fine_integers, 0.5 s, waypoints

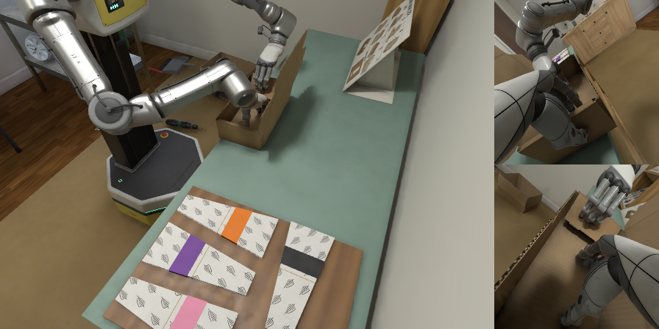R 613 -25 817, 3 0 -100, 5 100 1, 96, tips 10 -3 134, 25 114 134, 7 104 134, -11 109 131. L 569 145 856, 1 -23 -97, -4 97 -23, 38, tips 14 -24 134, 25 -78 135, 6 -79 135, -11 -76 131. Base. Camera 947 -753 1525, -28 58 -76, 90 44 0
61301,-2463,81682,731,31075,66,9591,982,-272,13441,2450,11444,13411,685,10433,13397,-1127,10918,13138,56907,14502,85564,-704,31161,-3599,3822,1424,-2413,13388,2493,-7828,13498,646,-7883,13499,-1085,-7613,13127,0,0,0

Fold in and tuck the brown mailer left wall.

61211,-2790,80408,687,31201,72,10036,888,-476,13406,2441,11378,13418,689,10808,13500,-1122,10958,13133,56975,14935,84743,-714,31395,-1124,2704,1177,-3107,13335,2490,-7320,13496,644,-7322,13492,-1085,-7413,13127,1,-3,0
